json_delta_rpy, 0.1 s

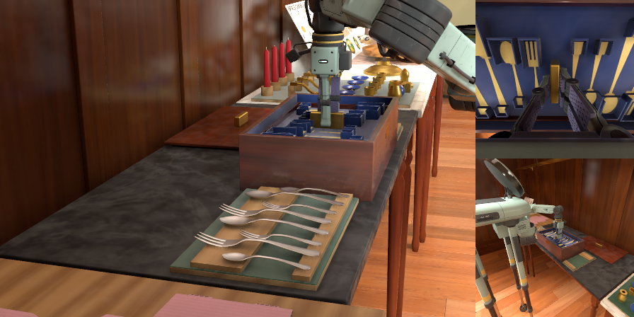R 528 1 883, 0 0 -100, -1 -100 0, 14. Base. Camera 265 1359 1197, 31 -91 -28, -95 -31 -2

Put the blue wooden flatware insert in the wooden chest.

{"arm": {"position": {"x": 0.0, "y": -0.1, "z": -3.9}, "grip": 0.00}}
